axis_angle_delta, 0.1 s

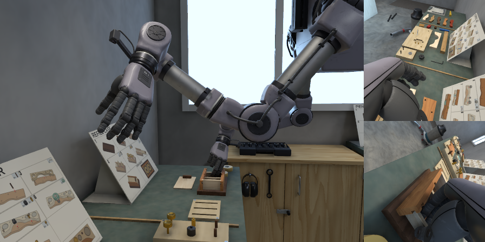R 383 -290 36, 41 5 -91, -11 99 0, 5, tips 15 37 124, 21 58 125, 5 56 126, -12 43 56, -28 41 51. L 572 420 366, 63 13 -77, 49 -84 25, 96, tips 15 12 123, 26 -105 124, 5 -106 125, -16 -106 122, -40 -102 103. Base. Camera 315 1000 439, 16 -98 -13, -99 -16 -2

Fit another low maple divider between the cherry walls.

right position: 0.0 0.0 -0.1; gripper: 0.7; thumb: 0.0 -0.1 0.0; index: 0.0 0.2 0.0; middle: 0.0 0.3 0.0; ring: 0.0 -0.1 0.0; little: 0.0 0.0 0.0
left position: 0.0 0.0 0.0
base: 0.0 0.0 0.0
